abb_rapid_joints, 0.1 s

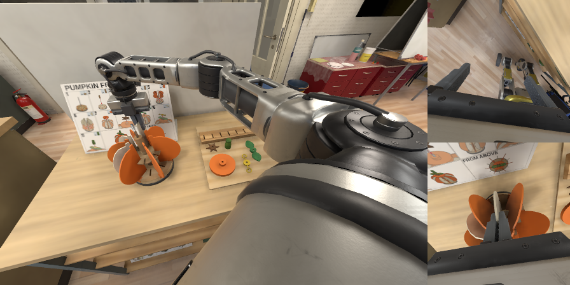R joints 87 25 -86 58 -94 91 67, 581 -190 171, 0 0 -100, -57 -82 0, 3. L joints 110 71 -80 135 -65 105 -113, 280 250 302, 0 0 -100, 0 -100 0, 110. Torso joints 453. Base. Head -48 45. Camera 95 -60 508, 47 -52 -71, -74 -67 0
T_ROB_R: MoveAbsJ [87.3,24.7,-85.9,57.6,-93.7,91.3,67.4], vmax, fine, tool0;
T_ROB_R: g_MoveTo 3.2;
T_ROB_L: MoveAbsJ [109.6,71.1,-80.3,134.6,-65.0,105.0,-112.6], vmax, fine, tool0;
T_ROB_L: g_MoveTo 110.0;
Set_torso [452.7];
Set_base [0.0,0.0,0.0];
Set_head [-47.9,45.1];

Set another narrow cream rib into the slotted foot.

T_ROB_R: MoveAbsJ [85.4,24.5,-86.4,57.2,-94.5,89.2,67.3], vmax, fine, tool0;
T_ROB_R: g_MoveTo 0.2;
